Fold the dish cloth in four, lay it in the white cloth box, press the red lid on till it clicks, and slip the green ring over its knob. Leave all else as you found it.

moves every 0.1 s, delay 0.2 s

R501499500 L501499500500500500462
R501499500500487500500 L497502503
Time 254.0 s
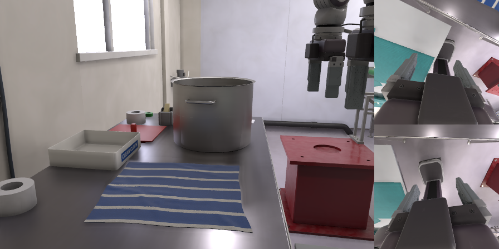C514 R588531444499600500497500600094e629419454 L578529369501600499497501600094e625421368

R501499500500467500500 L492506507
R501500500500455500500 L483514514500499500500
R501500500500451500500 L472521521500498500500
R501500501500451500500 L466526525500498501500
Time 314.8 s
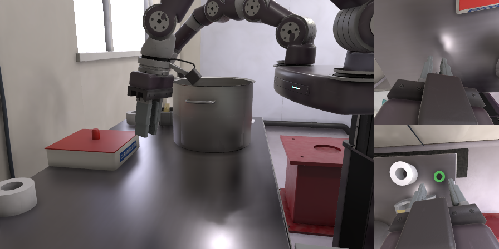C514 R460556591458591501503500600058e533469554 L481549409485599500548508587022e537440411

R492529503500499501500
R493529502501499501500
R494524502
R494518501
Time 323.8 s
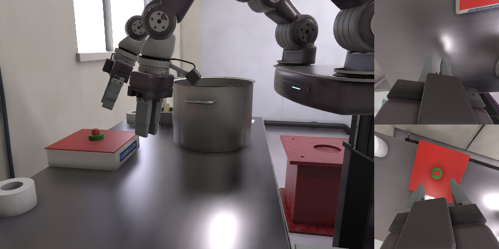C514 R445540463459590487470500595066e526455489 L481549408485599500548508587022e537440411

hold
hold
hold
hold
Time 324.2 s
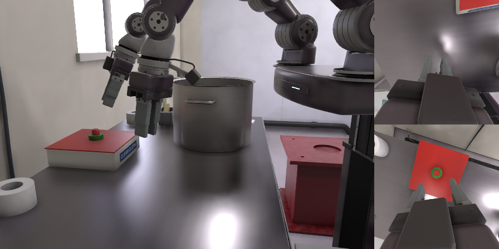C514 R445540463460591487470500595066e526454489 L481549408485599500548508587022e537440411

hold
hold
hold
hold
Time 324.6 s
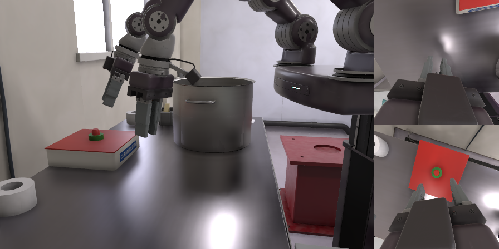C514 R445539463460591487470500595066e526454489 L481549408485599500548508587022e537440411

hold
hold
hold
hold
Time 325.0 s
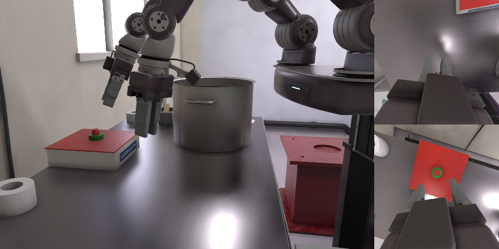C514 R445540463460591487470500595066e526454489 L481549408485599500548508587022e537440411

done
